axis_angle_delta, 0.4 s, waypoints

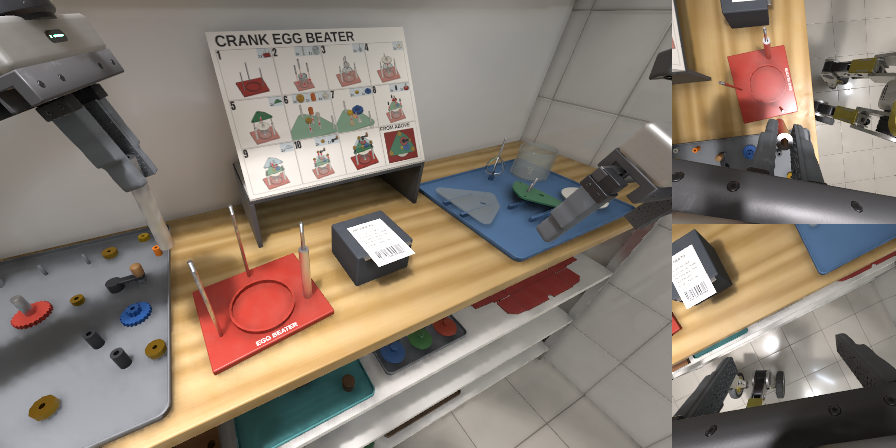R 375 -300 227, 34 6 -94, 17 -99 0, 110. L 380 187 293, 3 -30 -95, -100 -9 -1, 15. Base. Camera 127 -2 417, 80 -2 -60, -2 -100 0

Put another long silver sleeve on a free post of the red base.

right position: 0.0 0.0 0.1
left position: -0.1 -1.9 -2.3; rotation: -0.42 0.06 -0.90 1.0; gripper: 0.0
base: 0.0 0.0 0.0
